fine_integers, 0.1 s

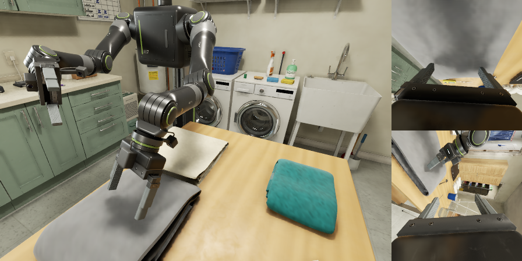R 747 182 271, 41 84 -35, 0 38 92, 88. L 760 384 93, 49 -12 -86, 24 97 0, 110. Camera 962 664 427, -78 -41 -46, -47 88 2
74713,18206,27078,3326,23114,15408,8800,76006,38386,9310,3207,25931,-828,11000

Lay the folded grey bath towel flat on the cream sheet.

74839,18304,27215,3358,23003,15576,8800,75975,38377,8826,3203,25923,-799,11000
